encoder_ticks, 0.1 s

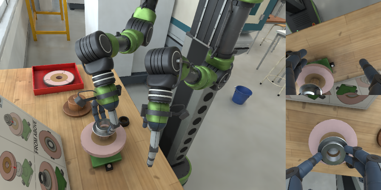R joints -43 31 73 34 -82 123, 477 239 142, 0 0 -100, 21 -98 0, 45, tips 0 -32 145, 12 31 146, -12 30 146. L joints 14 -13 131 -30 -89 -137, 378 354 152, 0 0 -100, 42 91 0, 117, tips 0 68 145, 12 -66 147, -12 -66 146. Torso joints 743. Base. Camera 603 631 577, -43 -68 -60, -89 43 15
1553,2397,2881,2432,1114,3448,45,0,-32,145,12,31,146,-12,30,146,2210,1900,3535,1708,1031,494,117,0,68,145,12,-66,147,-12,-66,146,743,0,0,2048

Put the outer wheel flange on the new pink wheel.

1554,2401,2873,2435,1119,3442,30,0,-8,137,12,11,141,-12,11,142,2210,1899,3535,1708,1032,495,117,0,68,145,12,-66,147,-12,-67,146,743,0,0,2048
